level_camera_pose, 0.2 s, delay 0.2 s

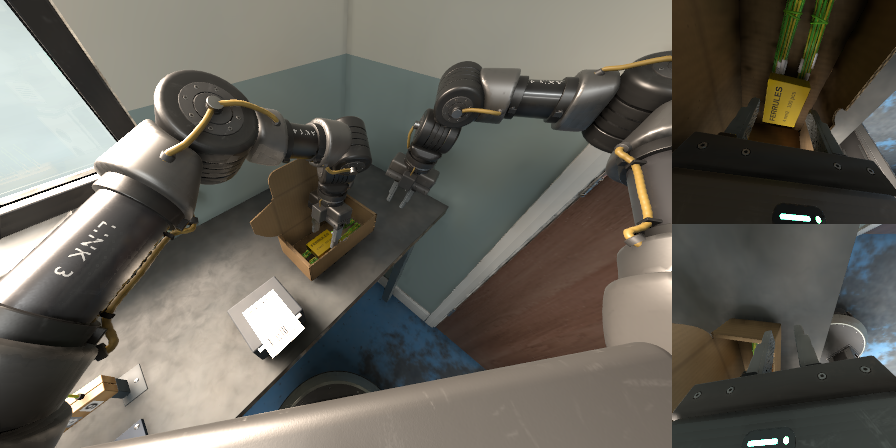R 169 431 458, -17 98 7, 84 19 -51, 28. L -31 496 383, -15 98 -15, 69 -1 -72, 66. Base. Head -9 49. Camera 554, 0 76 65, 100 0 0
R542608365483598507584519449028 L492624346485598485569499428066 B500500500 E500500

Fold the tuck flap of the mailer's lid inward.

R542608364 L493609343488599488569499428062
